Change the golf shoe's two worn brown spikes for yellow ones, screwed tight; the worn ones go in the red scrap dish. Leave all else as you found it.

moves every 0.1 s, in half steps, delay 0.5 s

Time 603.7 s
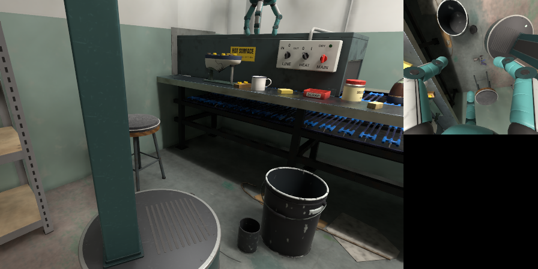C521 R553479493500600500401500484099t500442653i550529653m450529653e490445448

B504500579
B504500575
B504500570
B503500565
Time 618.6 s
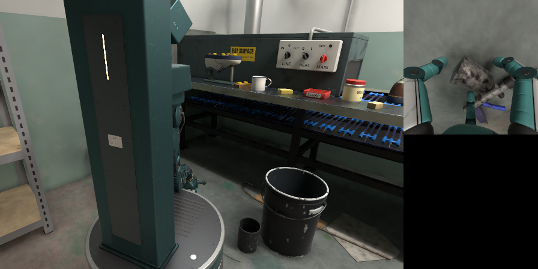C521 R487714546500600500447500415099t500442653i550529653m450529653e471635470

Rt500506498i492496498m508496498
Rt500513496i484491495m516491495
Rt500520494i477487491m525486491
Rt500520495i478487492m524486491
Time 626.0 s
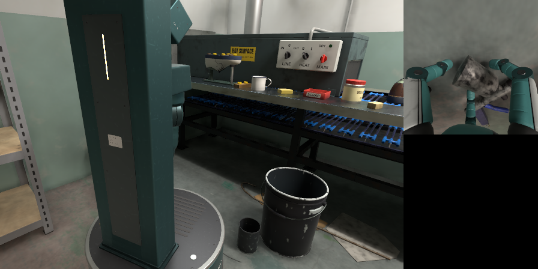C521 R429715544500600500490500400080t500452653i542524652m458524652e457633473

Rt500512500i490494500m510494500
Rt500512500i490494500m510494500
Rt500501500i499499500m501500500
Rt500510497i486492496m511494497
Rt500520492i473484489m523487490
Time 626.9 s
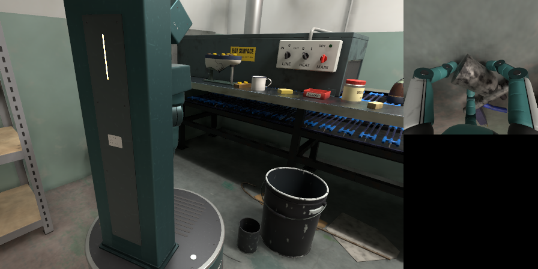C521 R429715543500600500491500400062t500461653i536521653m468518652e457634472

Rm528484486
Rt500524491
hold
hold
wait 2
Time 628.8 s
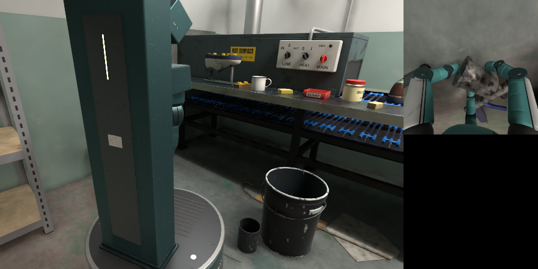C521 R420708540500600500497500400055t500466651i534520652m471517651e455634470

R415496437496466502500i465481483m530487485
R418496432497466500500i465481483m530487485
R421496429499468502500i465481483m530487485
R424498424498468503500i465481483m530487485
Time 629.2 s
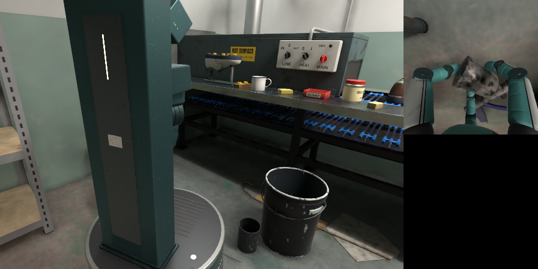C521 R401708532501600501514501401055t500466651i534520652m471517651e449632469

R428498422496470502500i465481483m530487485
R434496421497472500500i465481483m530487485
R440496423497476500500i465481483m530488485
R450498426497478500500i465481483m531488485
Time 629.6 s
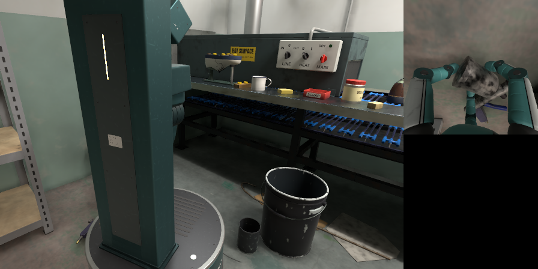C521 R380708517501600501541501409055t500466651i534520652m471517651e441630468

R459500435497482500500i464481483m531488485
R466506445497488500500i464481482m531488485
R474516461497494500500i464481482m531488485
R483526475497496500500t500521492i464481482m531488485
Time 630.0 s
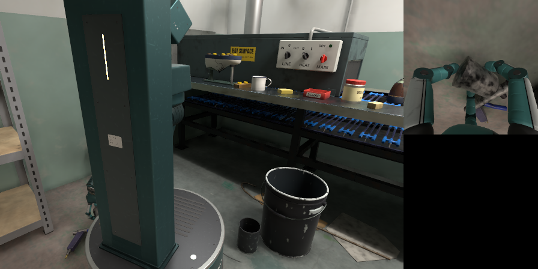C521 R364708500500600501561501420055t500466651i534520652m471517651e433628464

R493526490i464481482m531488485
R498522496t500516495i472485489m523490490
R498512499t500506499i490495498m509497498
Rt500499500i500500501m499500500
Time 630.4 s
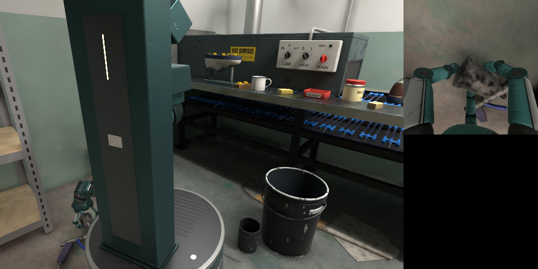C521 R355709486500600501570501429055t500466651i534520652m471517651e427625460

Ri501500500m499501500
Rt500499500i501500500m499501500
Rt500498500i501501499m499501500
Rt500494500i504502499m494503500
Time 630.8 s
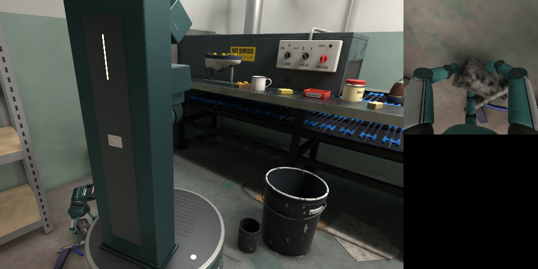C521 R353714483500600501572500430055t500466651i534520652m471517651e421621460

Rt500488500i510505499m486508500
Rt500486501i511506500m485508501
Rt500489501i507504500
Ri502501500m496502500
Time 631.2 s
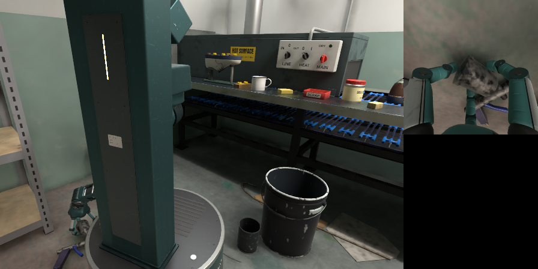C521 R353715483500600500572500430061t500463651i537522653m469518652e420621460

hold
hold
hold
hold
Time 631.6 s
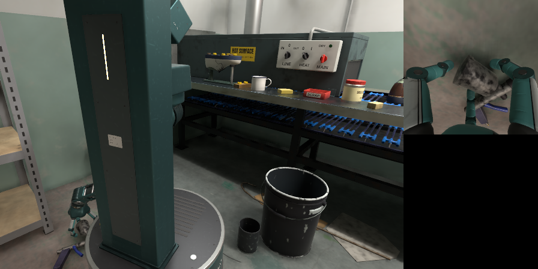C521 R353715483500600500572500430084t500452652i545526652m457525652e420621460

hold
R502502501
hold
R500500500
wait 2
R500498500
R500494500e501494498
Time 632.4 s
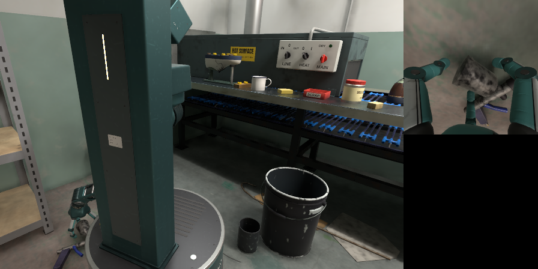C521 R353715483500600500572500430092t500446652i548527652m453527652e420621460

R500488500e500486500
R500480500e500478500
R500474500e500474500
R500468500e500466500
R500462500e501462498
R500454500e506464499
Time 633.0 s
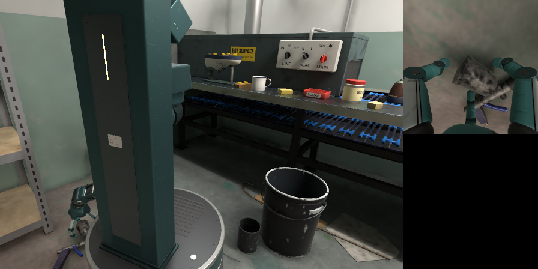C521 R353714483500600500572500430092t500446652i548527652m453527652e420620460

R500450500e512468497
R500454500e510466497
R503458500e506464499
R502460501e501460498
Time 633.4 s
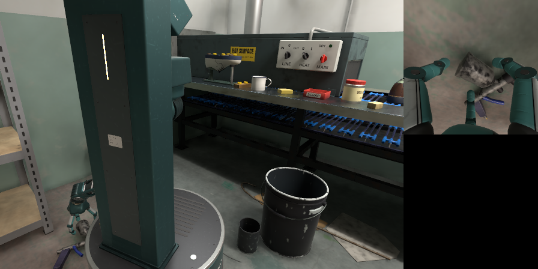C521 R353708483500600500572500430092t500446652i548527652m453527652e420615460

R500460500e500458500
R500460500e500458500
R500458500e500458500
R500458500e500460500
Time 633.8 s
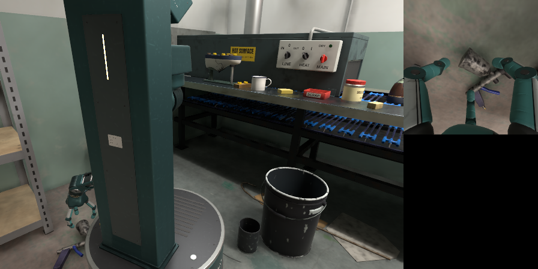C521 R353698483500600500572500430092t500446652i548527652m453527652e422608460

R500460500e500460500
R500462500e500460500
R500462500e500460500
R500462500e500460500
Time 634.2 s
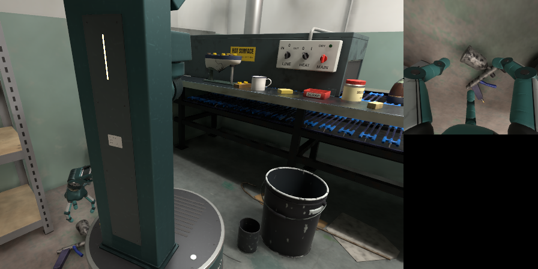C521 R353690483500600500572500430092t500446652i548527652m453527652e422599460

R500462500e500460500
R500460500e500460500
R500460500e500458500
R500460500e500458500
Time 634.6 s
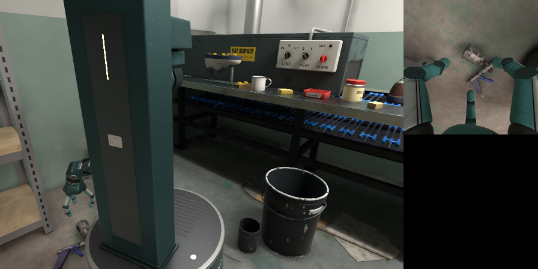C521 R353681483500600500572500430092t500446652i548527652m453527652e422591460

R500460500e500460500
R500460500e500460500
R500460500e500460500
R500460500e501460498
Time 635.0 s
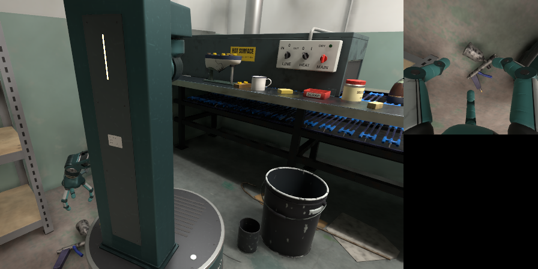C521 R353672483500600500572500430092t500446652i548527652m453527652e422582460

R500460500e501460498
R500460500e501460498
R500460500e500460500
R500460500e500460500
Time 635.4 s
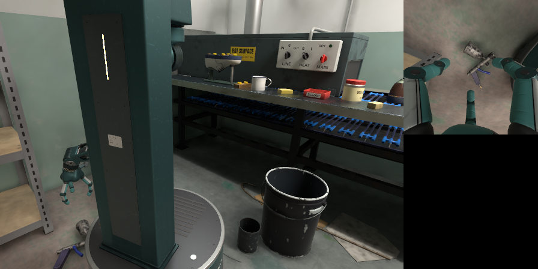C521 R353665483500600500572500430092t500446652i548527652m453527652e422573460

R500462500e500460500
R500462500e500460500
R500460500e503462500
R500460500e503462500
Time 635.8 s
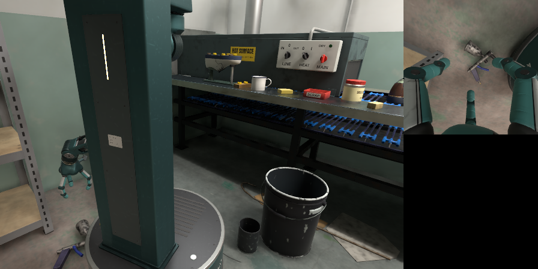C521 R353655483500600500572500430092t500446652i548527652m453527652e422565460

R502462501e500460500
R500462500e500458500
R500460500e500460500
R500460500e500460500
